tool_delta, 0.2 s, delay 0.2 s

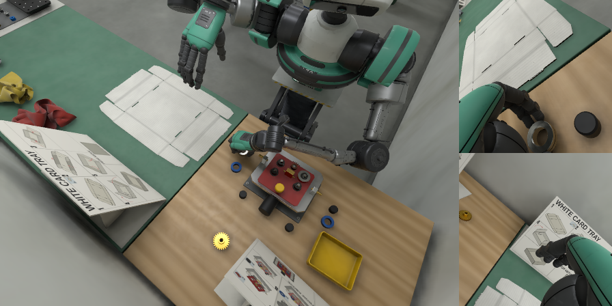R -39 407 464, 0 100 0, -54 0 -84, 96, tips 15 -12 123, 21 106 124, 4 106 125, -13 107 122, -28 104 102. L 70 752 433, 0 100 0, 80 0 -60, 37, tips 15 -20 124, 24 -73 125, 6 -72 125, -10 -43 56, -22 -42 51. Base. Camera 766, 2 87 49, 100 -3 0

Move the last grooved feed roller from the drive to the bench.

R500500500 L500501485500500499514t500507500i500495500m500491500r500503507l500502505 B500500500
